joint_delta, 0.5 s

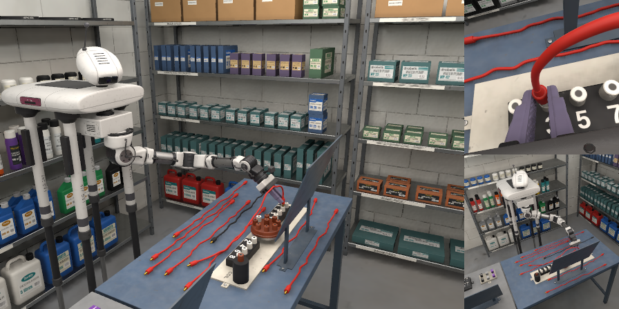R joints -69 72 77 83 -60 -53 -13, 920 275 92, 74 0 -67, 0 -100 0, 15. Torso joints 676. Base. Camera 1472 -1233 835, -45 84 -31, 88 47 -1

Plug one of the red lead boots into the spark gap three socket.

R498486506497511512504485 B500500500
